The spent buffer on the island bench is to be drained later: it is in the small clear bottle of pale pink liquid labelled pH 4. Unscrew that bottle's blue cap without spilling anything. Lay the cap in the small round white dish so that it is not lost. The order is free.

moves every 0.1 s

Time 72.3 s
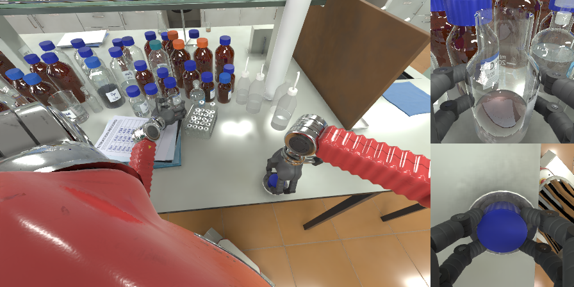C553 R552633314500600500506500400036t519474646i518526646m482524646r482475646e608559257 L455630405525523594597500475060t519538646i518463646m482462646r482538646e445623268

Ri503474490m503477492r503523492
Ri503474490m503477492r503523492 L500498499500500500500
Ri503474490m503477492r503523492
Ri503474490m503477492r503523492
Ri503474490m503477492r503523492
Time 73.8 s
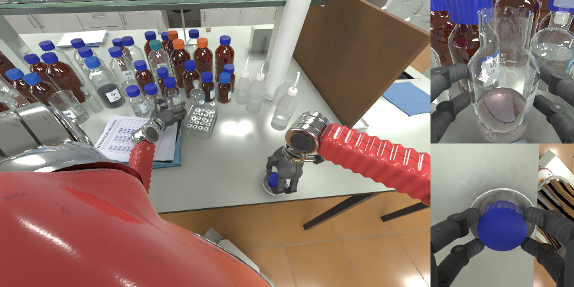C553 R551630314500600500506500400046t519469646i518531646m482529646r482470646e609558257 L454630403525522594597500475073t519545646i518456646m482456646r482544646e444623265

R500471496503500500500t499488500i500512500m500513500r500487500 L490488464498500501500t500502500i500497500m500497500
R500467493510500499500t500493500i500507500 L490482461493500502500
R500467491520500499500t500498500 L491478463484501504500e502498484
R500470487527500499500r500499500 L492477471481500505500
R499470483529500499500 L493480480487499504500
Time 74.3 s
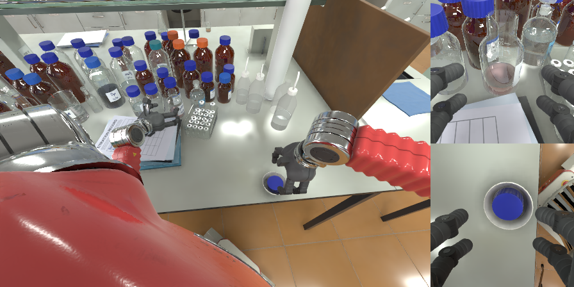C553 R552614311501596527506527404068t518458646i518542646m482542646r482458646e618551249 L449621384523542588597500474078t519547646i518453646m482453646r482547646e444622255

R498474482524499500500 L496486489494500502500
R498480485515499500500
R499488490506500500500 L499497499499500500500
hold
R500498499500500500500
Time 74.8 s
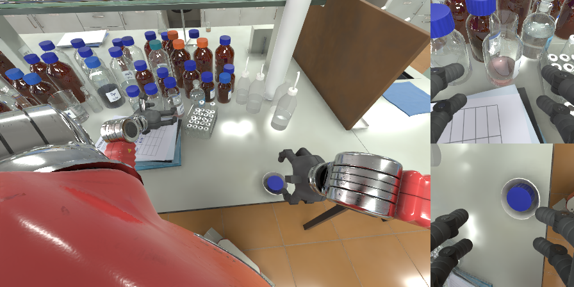C553 R551605306501587550506550414067t518458646i518542646m482542646r482458646e624550240 L448618381522547585597500475078t519547646i518453646m482453646r482547646e443622255

L500499500
hold
hold
hold
hold
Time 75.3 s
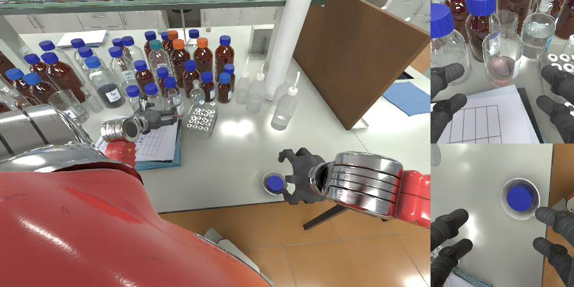C553 R551605306501587550506550413067t518458646i518542646m482542646r482458646e624550240 L449618381522547585597500475078t519547646i518453646m482453646r482547646e443622255

hold
hold
hold
hold
hold
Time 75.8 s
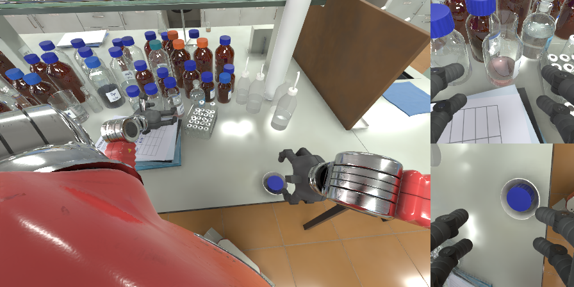C553 R551605306501587550507550413067t518458646i518542646m482542646r482458646e624550240 L449618381522547585597500475078t519547646i518453646m482453646r482547646e443622255

done
